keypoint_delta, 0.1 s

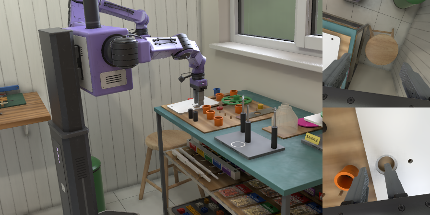R 156 581 1920, 0 100 0, -40 1 92, 32. L -120 368 2131, 0 100 0, -51 0 86, 94. Base. Camera 634, -2 30 95, 100 7 0

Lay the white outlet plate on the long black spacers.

R500500499 L500500500 B500500500
